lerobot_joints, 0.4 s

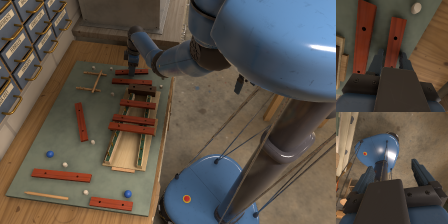R joints 4 -40 142 0 -102 0, 195 -223 97, 0 0 -100, -7 -100 0, 94. L joints -13 38 45 -10 -79 72, 650 120 34, 10 15 -98, 84 -54 0, 43. Torso joints 740. Base. Camera -205 588 930, 47 -40 -79, -61 -79 4
{"right_j1.pos": 3.6, "right_j2.pos": -39.8, "right_j3.pos": 141.6, "right_j4.pos": -0.2, "right_j5.pos": -101.7, "right_j6.pos": 0.5, "right_grip.pos": 100, "left_j1.pos": -13.1, "left_j2.pos": 38.1, "left_j3.pos": 44.7, "left_j4.pos": -9.6, "left_j5.pos": -79.5, "left_j6.pos": 72.1, "left_grip.pos": 45, "t1.pos": 739.7, "forward.pos": 0.0, "left.pos": 0.0, "turn_left.pos": 0.0}

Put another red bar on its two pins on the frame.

{"right_j1.pos": 3.5, "right_j2.pos": -39.8, "right_j3.pos": 141.6, "right_j4.pos": -0.2, "right_j5.pos": -101.7, "right_j6.pos": 0.5, "right_grip.pos": 100, "left_j1.pos": -13.1, "left_j2.pos": 38.2, "left_j3.pos": 44.4, "left_j4.pos": -9.6, "left_j5.pos": -79.3, "left_j6.pos": 72.1, "left_grip.pos": 3, "t1.pos": 739.7, "forward.pos": 0.0, "left.pos": -0.1, "turn_left.pos": 0.0}
